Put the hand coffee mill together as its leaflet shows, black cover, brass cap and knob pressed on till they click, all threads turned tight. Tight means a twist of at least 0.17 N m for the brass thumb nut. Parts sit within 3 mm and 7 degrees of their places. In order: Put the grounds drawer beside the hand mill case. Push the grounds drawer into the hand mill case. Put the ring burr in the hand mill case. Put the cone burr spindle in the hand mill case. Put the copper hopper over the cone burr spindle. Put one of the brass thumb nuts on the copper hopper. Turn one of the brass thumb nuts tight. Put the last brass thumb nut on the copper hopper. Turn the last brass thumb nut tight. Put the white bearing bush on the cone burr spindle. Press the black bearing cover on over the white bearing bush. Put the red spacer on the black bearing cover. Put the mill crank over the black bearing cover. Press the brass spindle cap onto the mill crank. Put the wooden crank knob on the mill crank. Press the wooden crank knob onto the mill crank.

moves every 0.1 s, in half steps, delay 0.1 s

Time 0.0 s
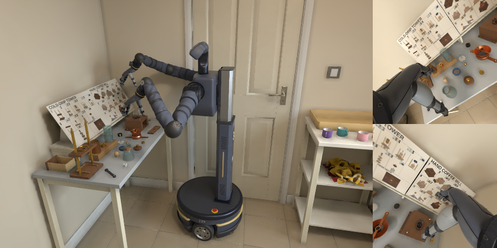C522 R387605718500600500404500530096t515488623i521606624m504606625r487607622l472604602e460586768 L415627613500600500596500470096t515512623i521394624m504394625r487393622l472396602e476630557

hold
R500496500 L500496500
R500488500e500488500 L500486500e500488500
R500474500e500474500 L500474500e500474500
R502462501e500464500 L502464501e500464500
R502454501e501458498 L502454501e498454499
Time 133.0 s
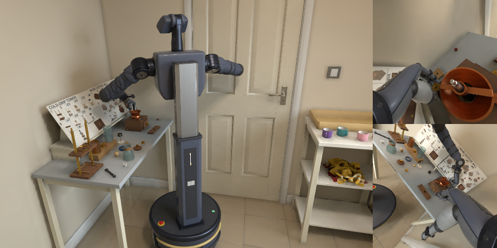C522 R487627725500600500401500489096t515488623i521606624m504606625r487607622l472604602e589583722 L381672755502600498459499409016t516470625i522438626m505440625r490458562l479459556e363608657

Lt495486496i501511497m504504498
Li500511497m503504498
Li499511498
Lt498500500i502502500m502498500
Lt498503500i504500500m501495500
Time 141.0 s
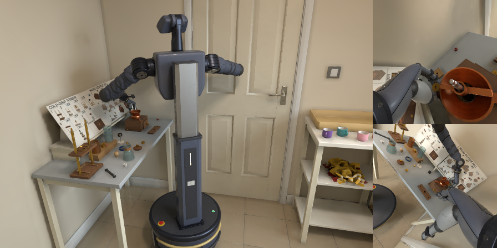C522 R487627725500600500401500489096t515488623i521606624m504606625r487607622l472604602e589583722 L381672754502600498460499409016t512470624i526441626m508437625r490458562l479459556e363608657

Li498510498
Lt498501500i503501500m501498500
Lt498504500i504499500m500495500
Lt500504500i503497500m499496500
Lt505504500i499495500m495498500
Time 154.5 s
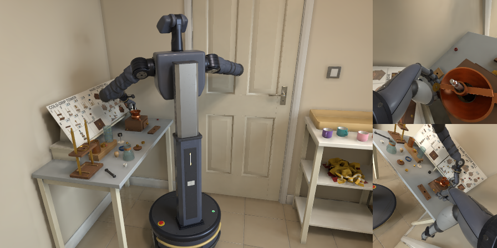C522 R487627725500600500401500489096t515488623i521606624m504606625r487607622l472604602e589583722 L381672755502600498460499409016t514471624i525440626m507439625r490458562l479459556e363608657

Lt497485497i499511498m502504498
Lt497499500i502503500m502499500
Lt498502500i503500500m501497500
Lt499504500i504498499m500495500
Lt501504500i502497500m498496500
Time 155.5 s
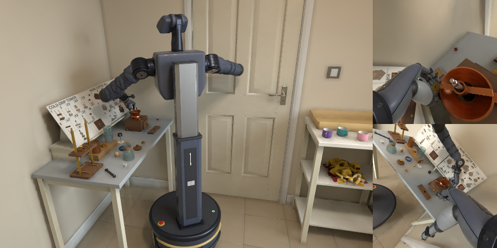C522 R487627725500600500401500489096t515488623i521606624m504606625r487607622l472604602e589583722 L381672754502600498459499409024t520474624i523434626m500436625r490458562l479459556e363608657

Lt498487498i498509499m503508498
Lt497486497i499510498m504509498
L500500500t494489498i500510498m503505499
Lt494490497m503503498
Lt494489497i501510498m503503498
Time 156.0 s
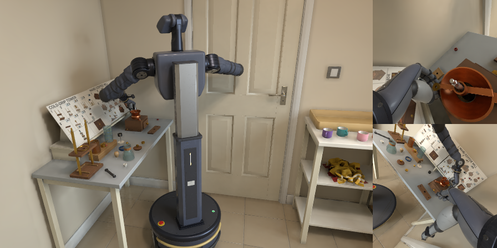C522 R487626725500600500401500489096t515488623i521606624m504606625r487607622l472604602e589583722 L381672755502600498459499409015t519469625i520437626m502442625r490458562l479459556e363608657

Lt494488496i502510497m503503498
Lt494487496i502510497m504503498
Li501511497m504503498
Lt496486496i501511498m504504498
Lt497485496
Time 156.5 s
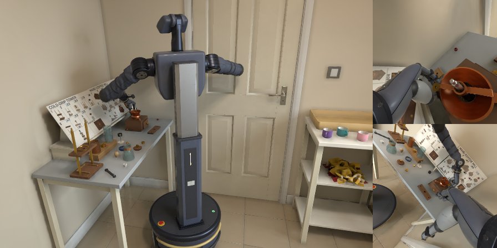C522 R487627725500600500401500489096t515488623i521606624m504606625r487607622l472604602e589583722 L381672754502600498460499409016t512470624i525440626m508438625r490458562l479459556e363608657

Li499511497
Lt498501500i502501500m502498500
Lt498504500i504499500m501495500
Lt499504500i503498500m500495500
Lt504504500i500495500m495497500
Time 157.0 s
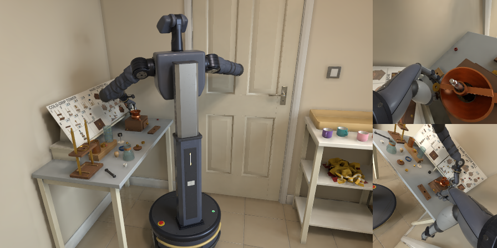C522 R487627725500600500401500489096t515488623i521606624m504606625r487607622l472604602e589583722 L381672755502600498459499409019t507472624i531443626m512434625r490458562l479459556e363608657

Lt509502500i495493500m491501500
Lt513500500i491492500m489505500
Lt511498499i491495499m492506499
Lt505495499i494500499m497507499
Lt500489498i497506499m502508498
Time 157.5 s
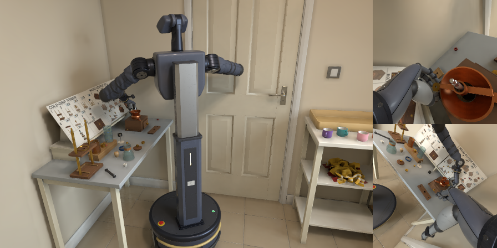C522 R487627725500600500401500489096t515488623i521606624m504606625r487607622l472604602e589583722 L381672754502600498459499409023t521473624i522434625m499437625r490458562l479459556e363608657

Lt497486498i498510499m504509498
Lt494489498i499510498m503505499
hold
Lt495489497i501509497m502503498
Lt495489497i502510498m503503498
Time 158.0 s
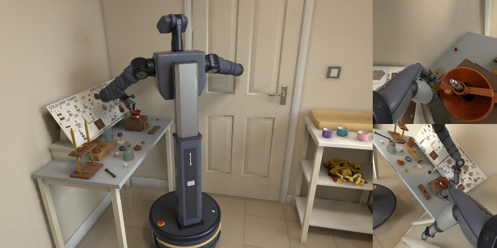C522 R487626725500600500401500489096t515488623i521606624m504606625r487607622l472604602e589583722 L381672755502600498459499409015t519470624i520437626m502442625r490458562l479459556e363608657

Lt494488497i502510498m504503498
Li502511498m504503498
Lt495486496i501511497m504504497
Lt496485496i501511497m504504497
Li499511497
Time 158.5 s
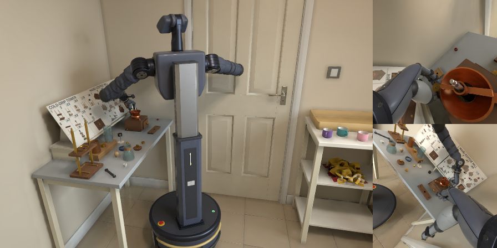C522 R487627725500600500401500489096t515488623i521606624m504606625r487607622l472604602e589583722 L381672755502600498460499409016t512470624i526441626m509438625r490458562l479459556e363608657

Lt497500500i502503500m502499500
Lt498503500i503500500m501496500
Lt499504500i504499500m500495500
Lt502504500i502497500m497497500
Lt507503500i497494500m493500500
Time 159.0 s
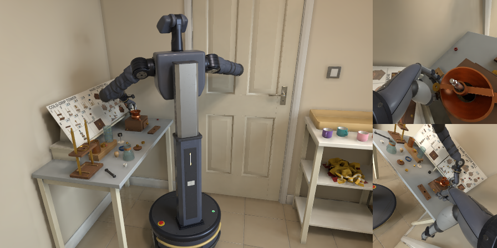C522 R487627725500600500401500489096t515488623i521606624m504606625r487607622l472604602e589583722 L381672755502600498459499409020t507473624i531442626m512432625r490458562l479459556e363608657

Lt512501500i492492500m489504500
Lt512499500i490493500m490506500
Lt507496499i493497499m495506499
Lt502491499i496504499m500507499
Lt498486497i498509498m503509498
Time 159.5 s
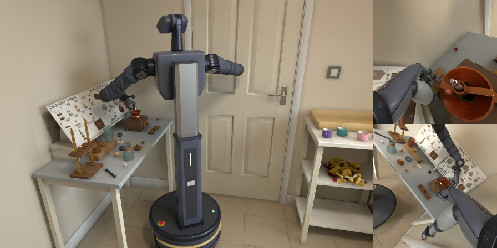C522 R487627725500600500401500489096t515488623i521606624m504606625r487607622l472604602e589583722 L381672755502600498459499409021t521472624i521434625m499438625r490458562l479459556e363608657

Lt497486497i498510498m504508498
Lt495490498i499509498m503504499
Lt495490497i501509498
Lt494489497i502510498m503503498
Li502510498m504503498
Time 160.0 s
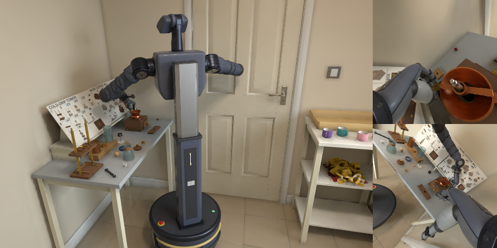C522 R487627725500600500401500489096t515488623i521606624m504606625r487607622l472604602e589583722 L381672755502600498459499409015t519470624i521437626m503442625r490458562l479459556e363608657

Lt494487496i502511497m504503497
Lt495486496m504503497
Lt495486496i501511497m503504497
Lt497485496i500511498m502505498
Lm501505498
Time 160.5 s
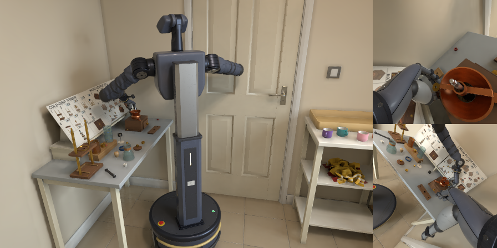C522 R487627725500600500401500489096t515488623i521606624m504606625r487607622l472604602e589583722 L381672754502600498460499409016t510470624i527442625m510437625r490458562l479459556e363608657

Lt498502500i502501500m502497500
Lt499504500i504498500m501495500
Lt500505500i503497500m499496500
Lt505504500i499495500m494498500
Lt510502500i494493500m490502500
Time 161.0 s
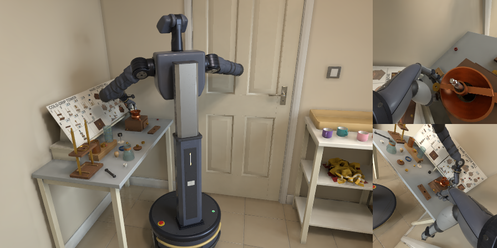C522 R487627725500600500401500489096t515488623i521606624m504606625r487607622l472604602e589583722 L381672755502600498459499409022t507474624i532441626m511432625r490458562l479459556e363608657

Lt513500500i491492500m489505500
Lt510498500i492495500m493506500
Lt504493499i494501499m498507499
Lt499488498i497508498m502508498
Lt497485497i498511498m504509498
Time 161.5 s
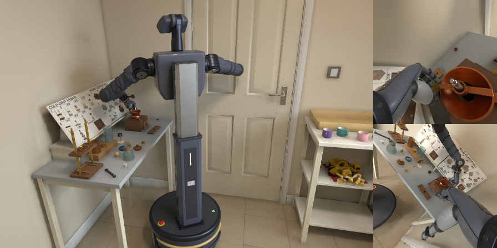C522 R487627725500600500401500489096t515488623i521606624m504606625r487607622l472604602e589583722 L381672755502600498459499409019t521471624i520435625m500440624r490458562l479459556e363608657

Lt495489498i499510498m503505499
Lt495490498i500510498m503503499
Lt495489497i502510498
Lt494488497m503503498
Lt494487496i502511497m504503497
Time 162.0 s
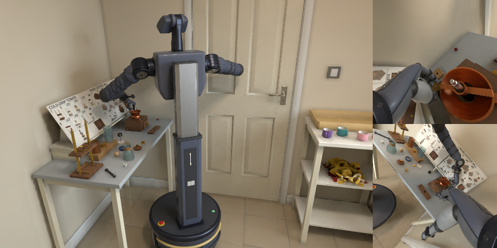C522 R487627725500600500401500489096t515488623i521606624m504606625r487607622l472604602e589583722 L381672755502600498460499409016t518470624i521438626m504441625r490458562l479459556e363608657

Li502511497m504503497
Lt496486496i501512497m504504497
Lt497485496i500511497m503504498
Li499511497
Lt498500500i502502500m501498500
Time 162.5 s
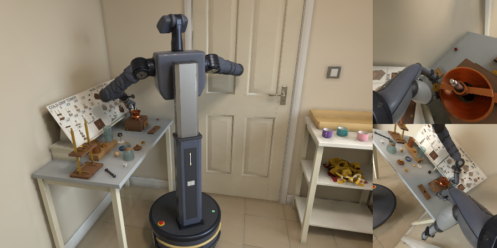C522 R487627725500600500401500489096t515488623i521606624m504606625r487607622l472604602e589583722 L381672754502600498460499409015t509470624i527442626m511437625r490458562l479459556e363608657

Lt499503500i504500500m500496500
Lt499504500i504498500m500495500
Lt503504500i501496500m497497500
Lt508503500i496493500m492501500
Lt512501500i491492500m489505500
